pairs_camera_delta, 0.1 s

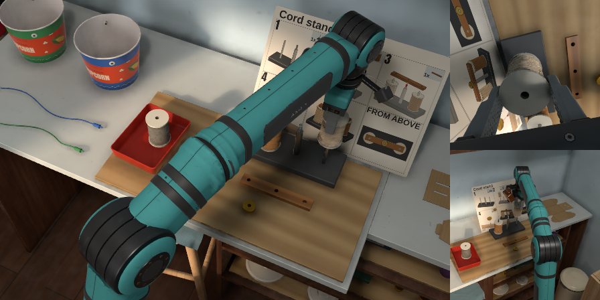R 237 -69 1214, -1 60 80, -43 72 -55, 55. Camera 1123, 1 -60 -80

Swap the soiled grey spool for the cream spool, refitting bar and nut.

position x=+0 y=+17 z=+22 rotation rx=-0.1 ry=+0.0 rz=+0.0 grip=-10
